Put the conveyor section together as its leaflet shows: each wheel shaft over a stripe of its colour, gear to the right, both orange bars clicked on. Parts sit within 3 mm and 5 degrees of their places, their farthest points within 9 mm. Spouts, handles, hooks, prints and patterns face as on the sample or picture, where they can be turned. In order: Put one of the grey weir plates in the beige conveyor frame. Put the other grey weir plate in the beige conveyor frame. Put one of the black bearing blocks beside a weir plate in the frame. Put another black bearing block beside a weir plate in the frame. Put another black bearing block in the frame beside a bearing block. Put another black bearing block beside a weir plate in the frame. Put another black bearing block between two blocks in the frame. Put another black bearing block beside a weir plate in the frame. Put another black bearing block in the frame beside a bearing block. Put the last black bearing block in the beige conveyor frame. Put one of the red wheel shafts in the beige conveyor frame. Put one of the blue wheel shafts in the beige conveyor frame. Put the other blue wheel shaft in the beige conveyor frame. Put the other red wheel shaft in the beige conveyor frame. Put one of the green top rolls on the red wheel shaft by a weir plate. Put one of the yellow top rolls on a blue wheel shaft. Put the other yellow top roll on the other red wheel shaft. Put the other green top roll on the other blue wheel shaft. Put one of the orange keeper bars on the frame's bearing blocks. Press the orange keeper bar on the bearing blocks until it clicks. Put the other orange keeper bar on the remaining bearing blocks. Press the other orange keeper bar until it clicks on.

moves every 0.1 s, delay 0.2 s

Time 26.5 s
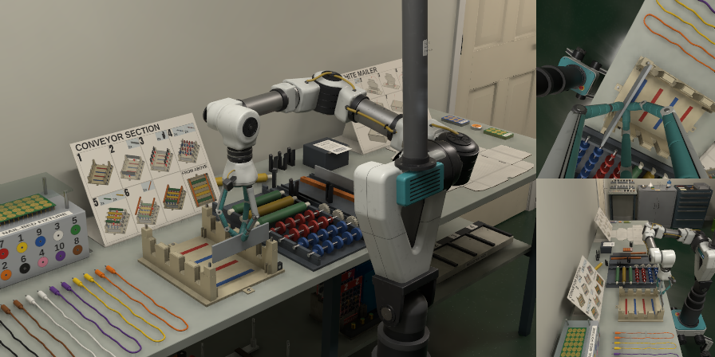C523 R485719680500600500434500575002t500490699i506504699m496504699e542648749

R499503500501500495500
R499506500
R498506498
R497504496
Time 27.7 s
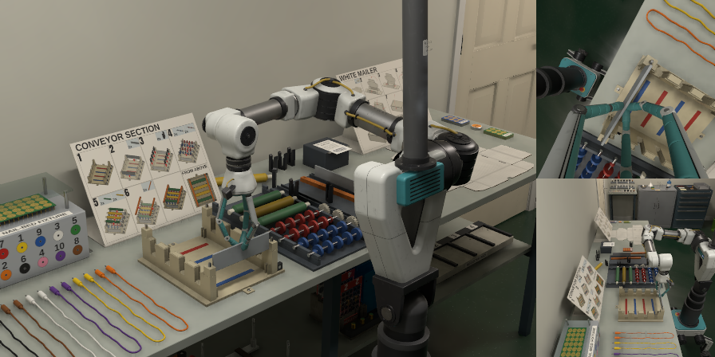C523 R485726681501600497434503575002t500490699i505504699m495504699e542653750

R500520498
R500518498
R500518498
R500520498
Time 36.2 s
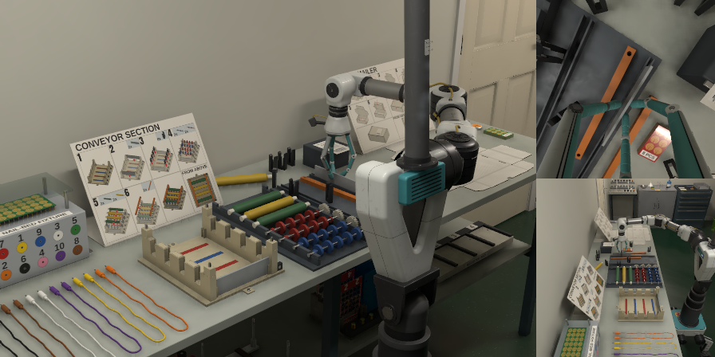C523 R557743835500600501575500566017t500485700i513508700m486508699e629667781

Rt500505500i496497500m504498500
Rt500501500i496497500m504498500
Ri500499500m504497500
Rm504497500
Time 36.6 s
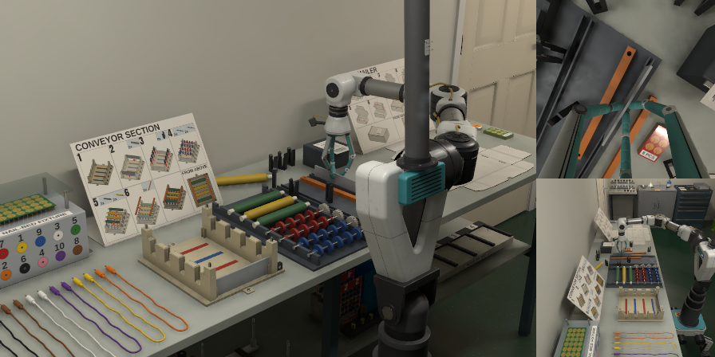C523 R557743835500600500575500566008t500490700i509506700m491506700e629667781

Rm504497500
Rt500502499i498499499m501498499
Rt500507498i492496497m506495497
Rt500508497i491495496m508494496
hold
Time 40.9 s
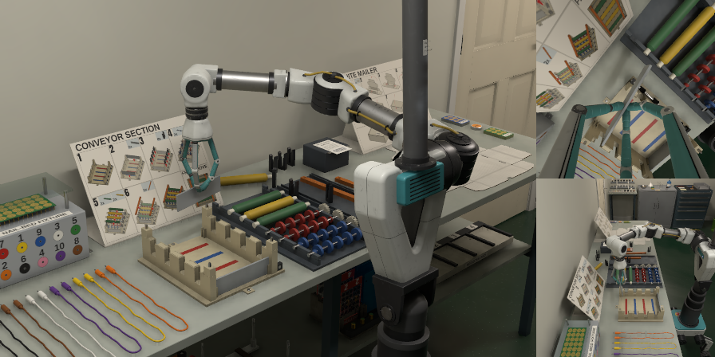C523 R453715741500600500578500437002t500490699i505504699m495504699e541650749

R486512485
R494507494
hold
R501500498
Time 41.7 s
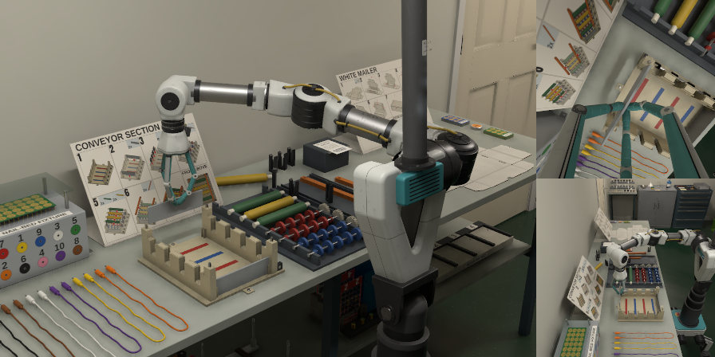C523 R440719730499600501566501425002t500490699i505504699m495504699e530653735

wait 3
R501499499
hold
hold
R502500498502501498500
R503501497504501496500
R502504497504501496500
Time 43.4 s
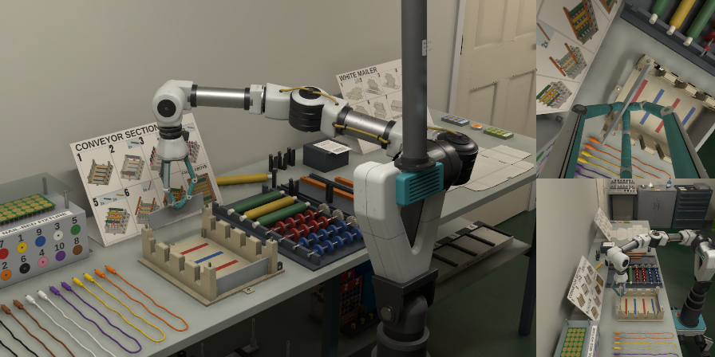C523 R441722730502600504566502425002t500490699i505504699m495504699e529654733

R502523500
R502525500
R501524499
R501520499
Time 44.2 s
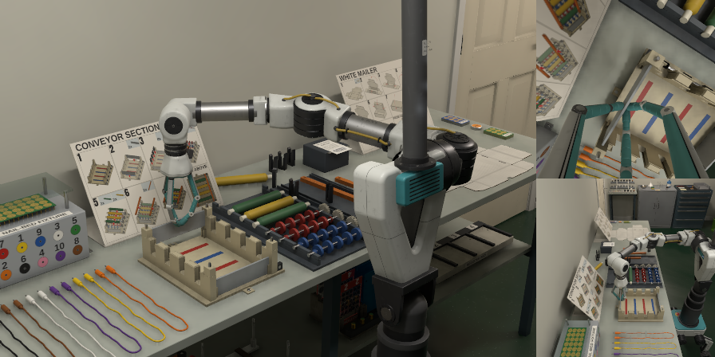C523 R441735730499600501566502424002t500490699i505504699m495504699e531661738

R501519499
R501514499
hold
hold
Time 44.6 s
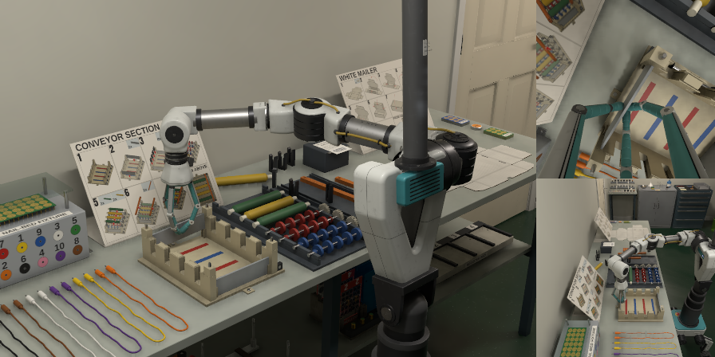C523 R441741730499600501565502424001t500490699i505504699m496504699e531664739

hold
Rt500505498i496497498m504496498
Rt500502499i499499499m501499499
Rt500499500i501500500m499500500
Rt500499500i501501500m499501500
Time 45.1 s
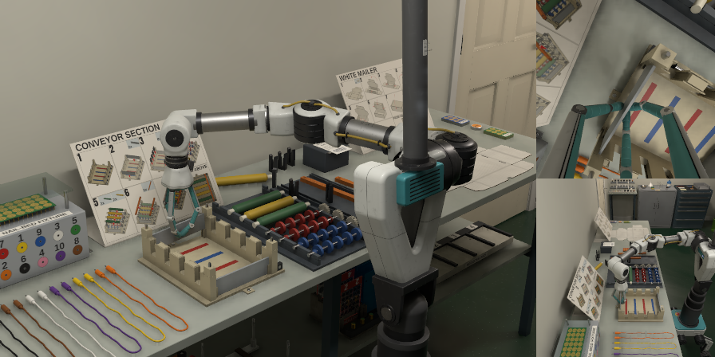C523 R442743730499600501565502424002t500490699i505504698m496504699e531665739

Rt500498500i502501500m498501500
Rt500498500i502501500m498501500
Rt500495500i505502500m494503500
Rt500496500i505502500m493502500
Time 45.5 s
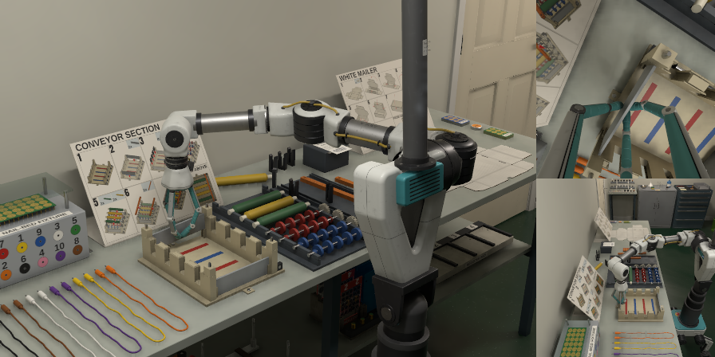C523 R442743730499600501565502424006t500488699i507506698m494506699e531665739

Rt500498500i504502501
Ri503501501
hold
hold
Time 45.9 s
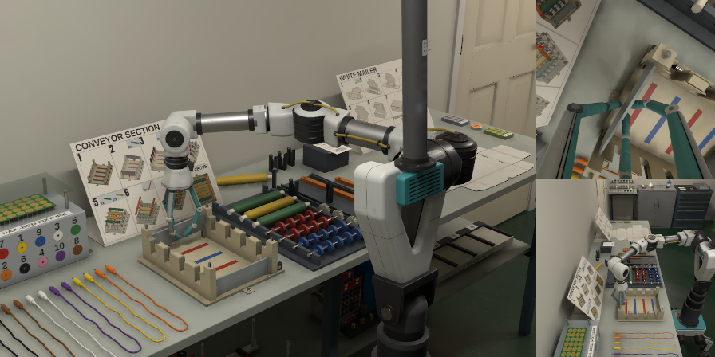C523 R442743730499600501565502424018t500484699i513508699m487508699e531665739

R499494498
R499488497502500499500
R498484496502500498500
R498483496503500497500
R499488497
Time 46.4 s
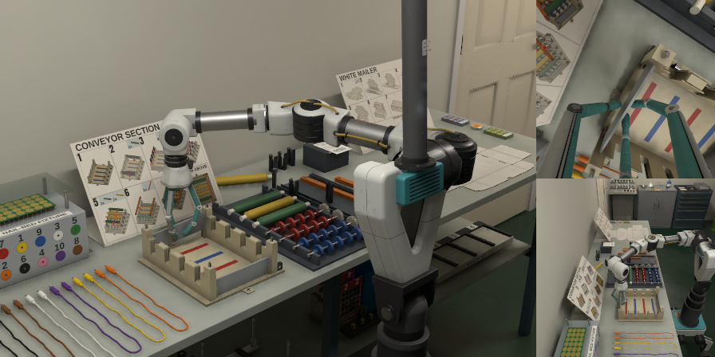C523 R441741730500600502566502425018t500484699i513508699m487508699e531665738

R500493498
hold
hold
hold
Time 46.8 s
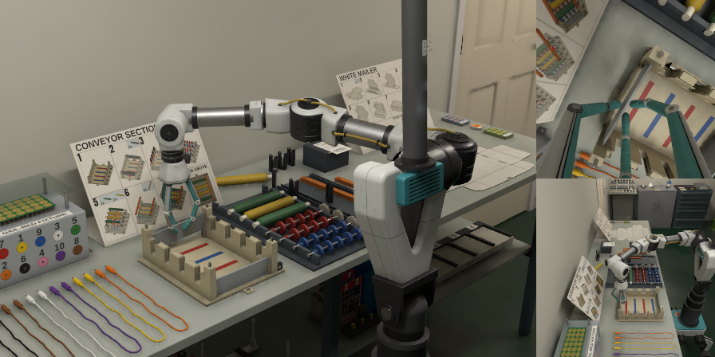C523 R441738730502600504566502425018t500484699i513508699m487508699e529662735

Rt500504500i496497500m504498500
hold
Rt500504500i496497500
Rt500504500i496498500m504498500
Rt500504500i496498500m503498500
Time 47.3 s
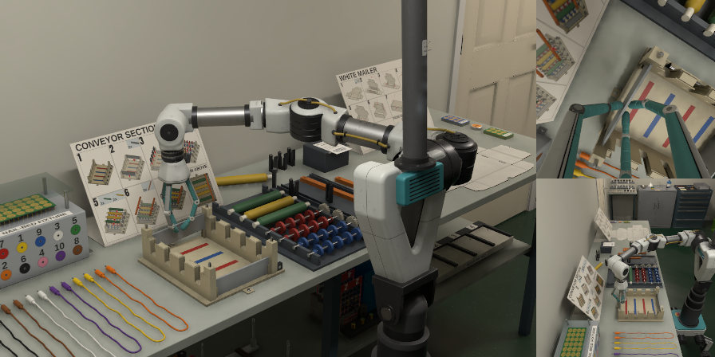C523 R441738730502600504566502425010t500488699i510506699m490506699e529662735

Rt500504500i496498500m504498500
Rt500504500i496498500m504498500
Rt500504500i496498500m504498500
Rt500504500m504497500
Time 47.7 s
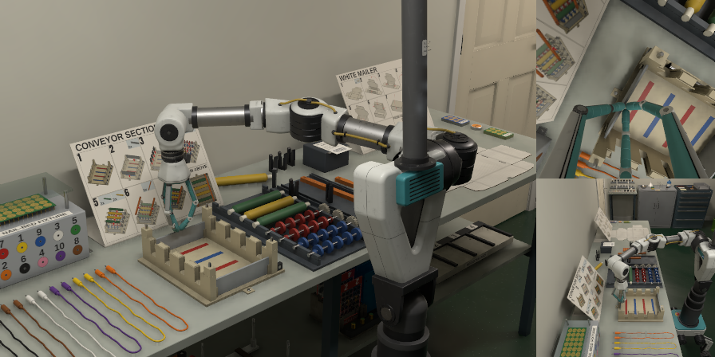C523 R441738730502600504566502425001t500493699i506503700m494504699e529662735

Rt500504499i494496498m505497498
Rt500505498i492495497m507496497
Rt500505498m507496497
Rt500505498
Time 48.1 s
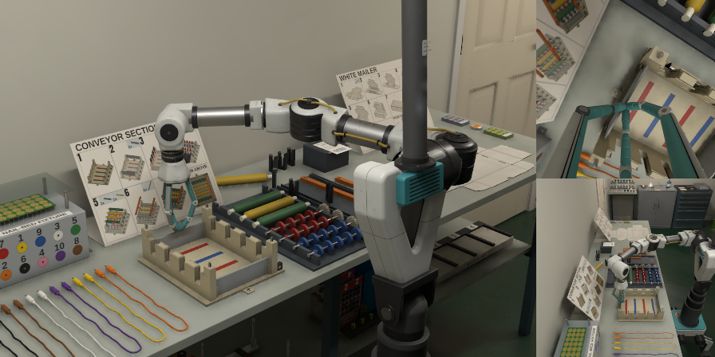C523 R441738730502600504566502425000t500494700i505503700m495503700e529662735

hold
hold
hold
R501498499
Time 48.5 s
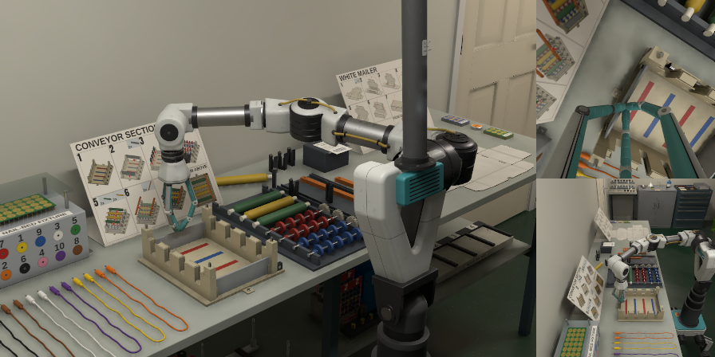C523 R441738730502600504566502425000t500495700i505503700m495503700e529662735

R501497500499500502500
R501496500498500502500
hold
R500498499499500501500
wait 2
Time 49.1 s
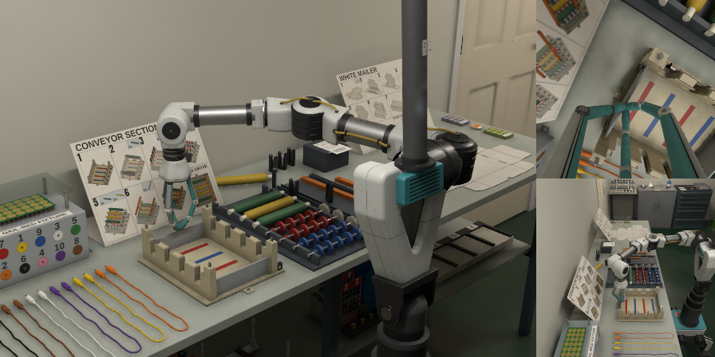C523 R441737730500600503566502424000t500495700i505503700m495503700e530662736

R501499499i493496497m506496497
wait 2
R501487499t500504498
R502474500t500500499i498499498m501499499
R508459504500498500500t500491500i507504499m493503500
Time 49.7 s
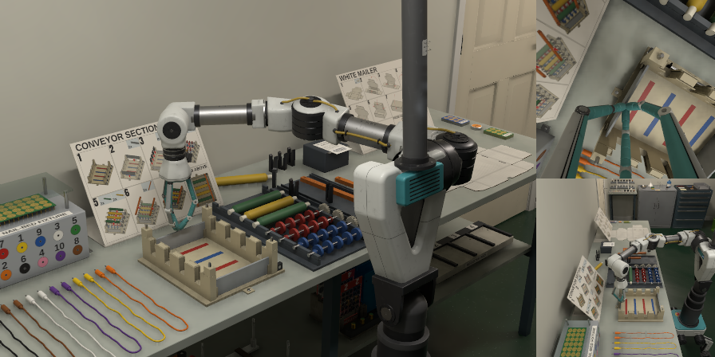C523 R441737730500600502566502425000t500495700i505503700m495503700e530662737

R518453511500496500500t500486500i512508499m488507500
R535463524500492500500i512507500
R550478536500488500500e545482553
R560491544500485499500e554488558
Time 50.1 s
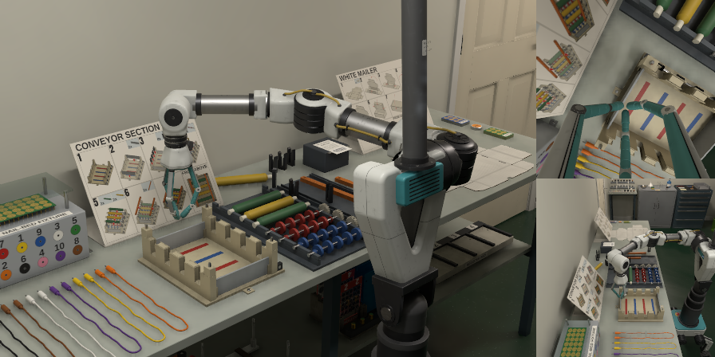C523 R443727731500600502567502426012t500486699i510506699m489506699e532656739

R565496547500484499500
R566498547499484499500
R566499547499484499500
R565499547499483499500
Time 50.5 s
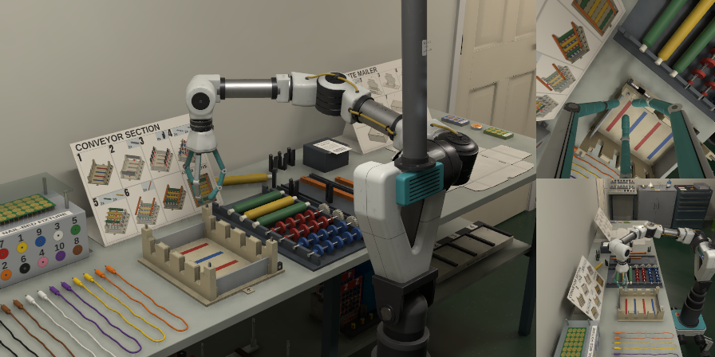C523 R460722744499600503577502436027t500480699i518510699m483510700e549651757

R565499547500483499500
R565498547500483499500
R565498547500484499500
R565498547500484499500
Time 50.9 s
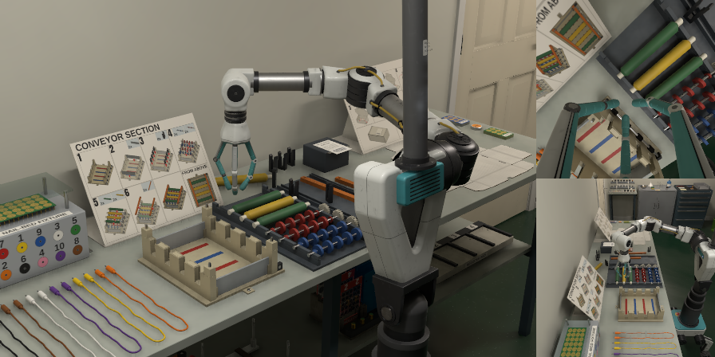C523 R482721760499600502588502452027t500480699i518510699m483510700e571651771

R565499547500484499500e564504517
R565499547500484499500e564505513
R565498547500484499500e562504509
R565499547500484499500
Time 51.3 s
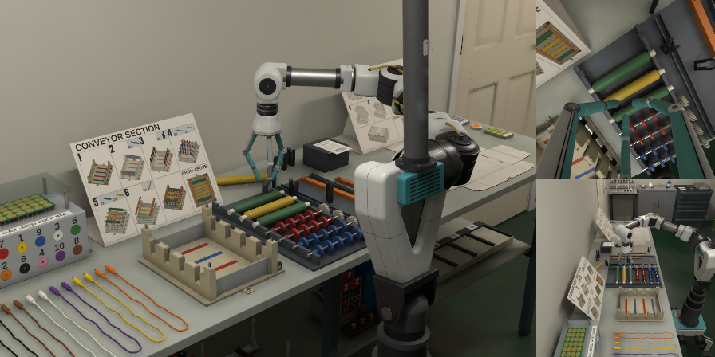C523 R503721776499600502595502469027t500480699i518510699m483510700e593652779

R564499547500484499500
R564499546500483499500
R564498546500483499500
R565498547500484499500
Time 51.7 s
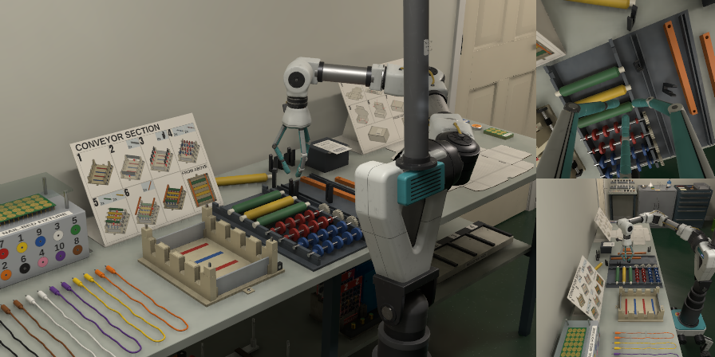C523 R525721792499600501599501487027t500480699i518510699m483510700e614654781

R565498547500484499500
R565499547500484499500e543506492
R565499547500484499500e541504490
R565498547501484499500
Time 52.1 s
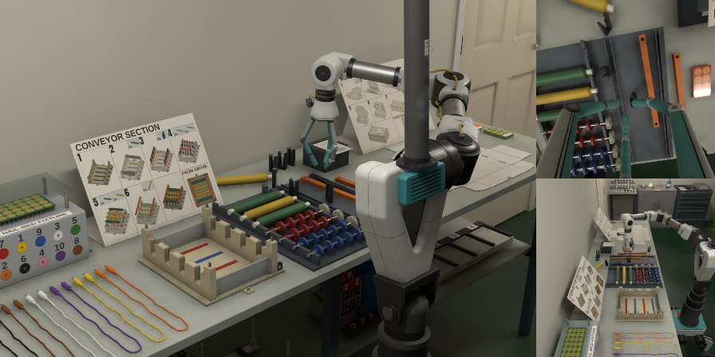C523 R546721807499600501600501505027t500480699i518510699m483510700e632657780

R565498547501484500500
R565498547500483500500
R565498547500483499500
R565498547500483499500
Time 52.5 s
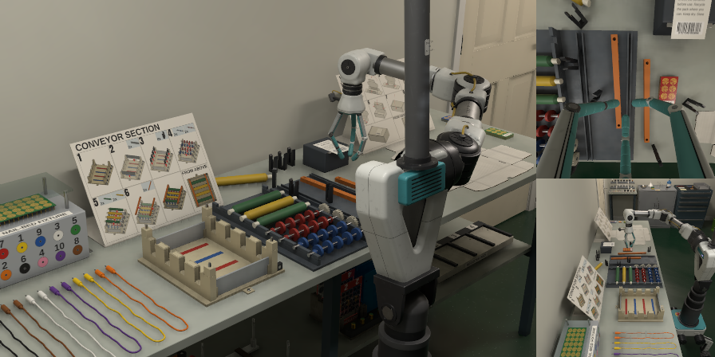C523 R568721823499600501597500523027t500480699i518510699m483510700e644658776

R564498546501484499500
R564498546501484499500
R563501545501484499500
R552512537501486499500
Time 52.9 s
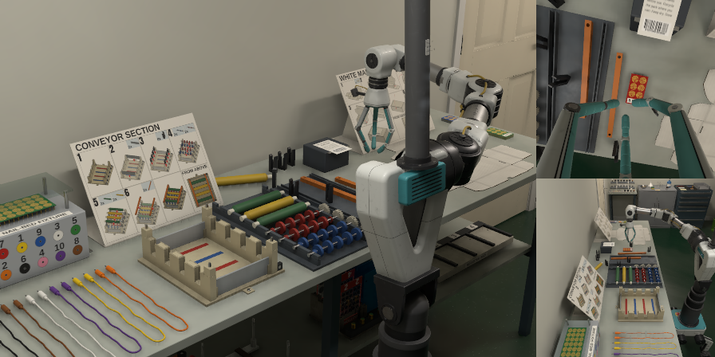C523 R589721839499600500591501541027t500480699i518510699m483510700e651660774

R539525527501490499500
R523533515501494500500
R512533507e499510502
R504523502e498506502
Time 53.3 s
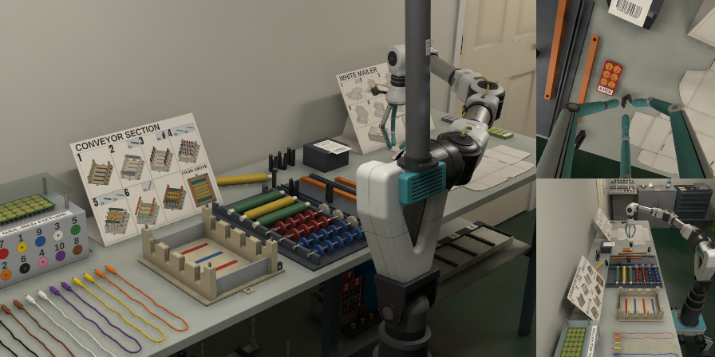C523 R607725852500600500584500555027t500480699i518510699m483510700e652662774

hold
R500503498
hold
hold
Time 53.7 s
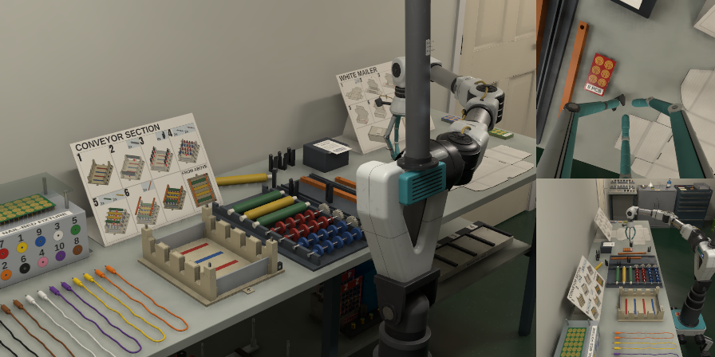C523 R610734854500600500582500557027t500480699i518510699m483510700e652664774

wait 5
R499498498
hold
R498497498
hold
hold
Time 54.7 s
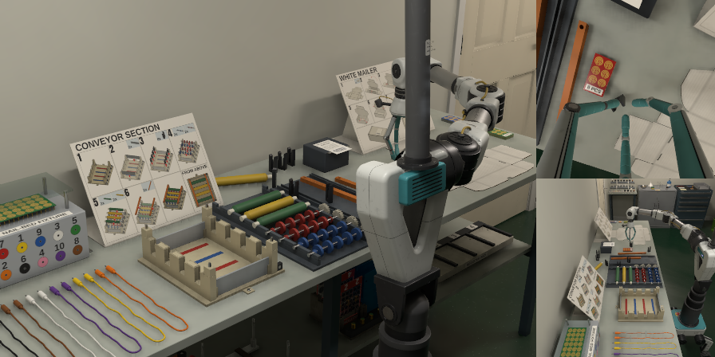C523 R610734854500600500582500557027t500480699i518510699m483510700e653664774

R500498498
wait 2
R499507498500500499500
R498515498
R498521499
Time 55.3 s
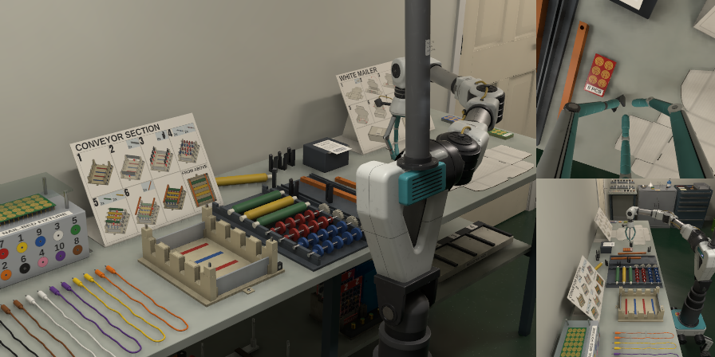C523 R610734854500600501582500557027t500480699i518510699m483510700e652664774

R499521499500501500500
R500514498
hold
hold
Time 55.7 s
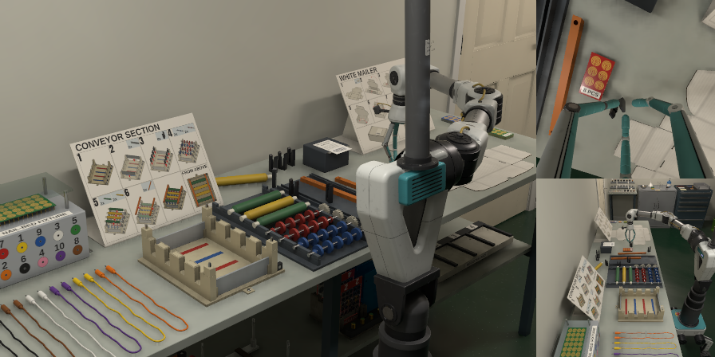C523 R610741854500600500582499557027t500480699i518510699m483510700e652666774

R499499498
hold
Rt500505500i496497500m505497500
Rt500511500i491495500m509495500
Rt500503500i496498499m505498499
Rt500504499i493496498m507496498
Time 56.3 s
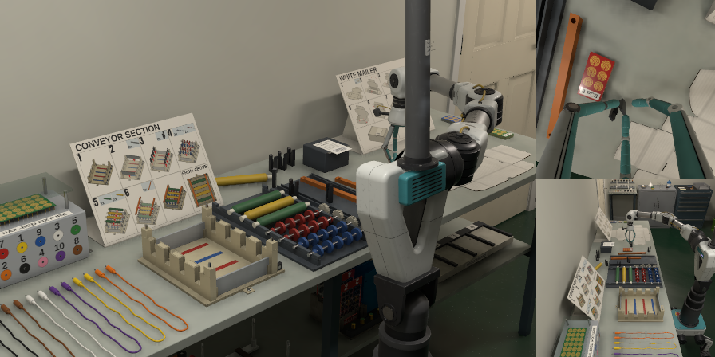C523 R610742854500600500583500556025t500481699i517510699m484509700e652666774

Rt500505498i494496498m507495497
hold
hold
hold
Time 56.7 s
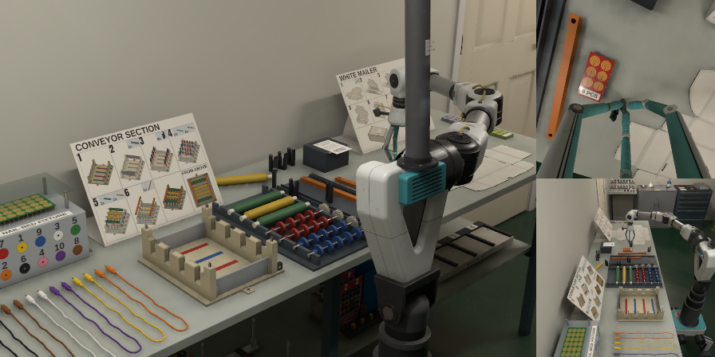C523 R610742854500600500583500556009t500487699i508505698m491506699e652666774

Rm504494498
hold
hold
hold
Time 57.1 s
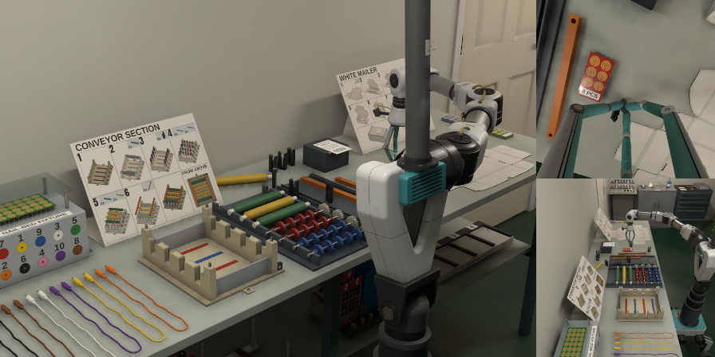C523 R610742854500600500583500556006t500488699i505503697m492507699e652666774

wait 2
R500484498
R500468498
R499446498
R498432495
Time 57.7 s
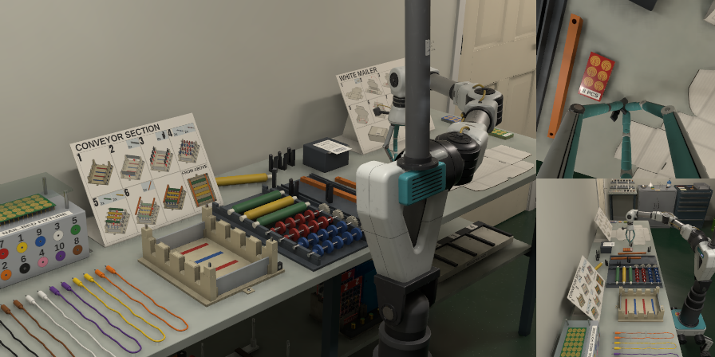C523 R610740854500600500583500556006t500488699i505503697m491507699e652666774

R490428485500498500500
R481435472500496499500
R468455456499494499500m503493498
R459475443499493499500
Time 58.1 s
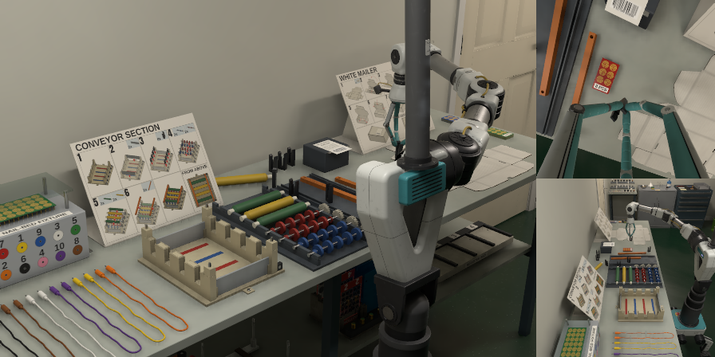C523 R608720852500600501582500557006t500488699i505503697m491507699e652661774

R452490435499493500500
R450496431500492500500
R449499430499492500500
R449499429499491500500
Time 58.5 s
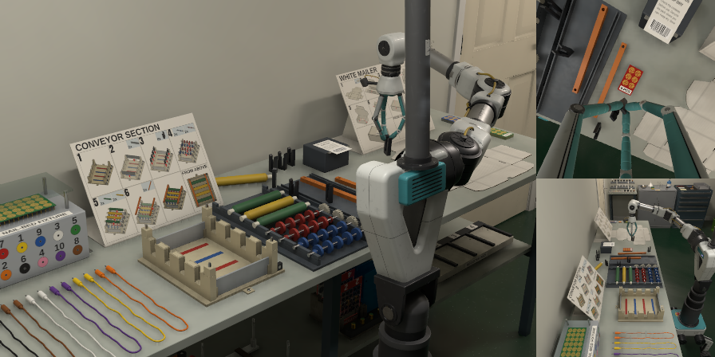C523 R594711835501600501577499563006t500488699i505503697m491506699e655659772

R449500429499491500500
R449499429499491501500
R449499430499492501500
R449499430499492501500
